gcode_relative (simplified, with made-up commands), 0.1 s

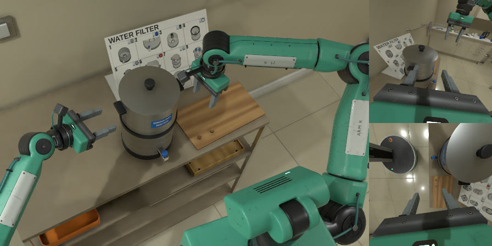R 534 -65 386, 1 0 -100, 94 33 1, 60. L 547 236 373, 31 -90 -31, -94 -33 0, 60. Base. Camera -99 349 1374, 48 -27 -84, -36 -93 10

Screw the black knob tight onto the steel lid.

T1 G91 G1 X0.1 Y0.2 Z-0.7 A0.1 B-0.1 C0.0 S60.2
